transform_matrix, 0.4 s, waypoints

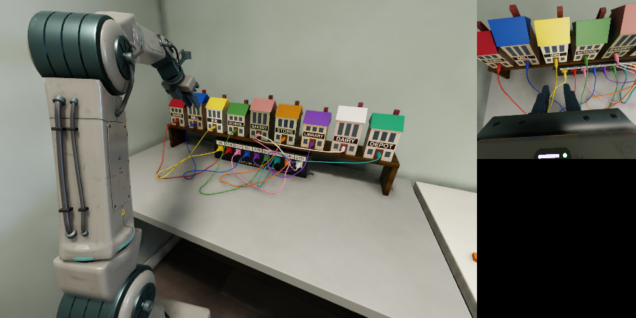R 632 81 272, 62 -15 -77, -24 -97 0, 26. Base. Camera -113 -253 430, 88 19 -43, 21 -98 1
matrix: 0.748 -0.239 0.620 0.632 -0.186 -0.971 -0.151 0.081 0.638 -0.003 -0.770 0.272; gripper: 0.026
base: 0.000 0.000 0.000

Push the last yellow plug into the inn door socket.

matrix: 0.749 -0.239 0.618 0.630 -0.186 -0.971 -0.151 0.082 0.636 -0.002 -0.772 0.275
